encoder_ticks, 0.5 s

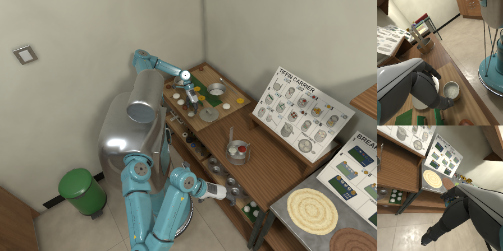R joints 64 75 -15 140 81 -102 53, 401 -313 1052, 0 0 -100, 100 0 0, 96, tips 15 -12 123, 21 106 124, 4 106 125. L joints 91 118 -108 124 120 -48 -62, 260 405 822, -12 -10 -99, -66 76 0, 40, tips 15 -9 124, 15 -84 126, 6 -44 74. Torso joints 227. Base. Camera 393 -703 1947, -10 65 -75, 99 5 -9
2774,2896,1873,3639,2964,891,2651,96,15,-12,123,21,106,124,4,106,125,3078,3385,823,3454,3414,1504,1341,40,15,-9,124,15,-84,126,6,-44,74,227,0,0,2048

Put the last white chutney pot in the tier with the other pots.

2774,2897,1873,3639,2965,892,2651,96,15,-12,123,21,106,124,4,106,125,3074,3347,743,3429,3410,1577,1291,42,15,-8,124,15,-86,126,6,-44,74,227,0,0,2048
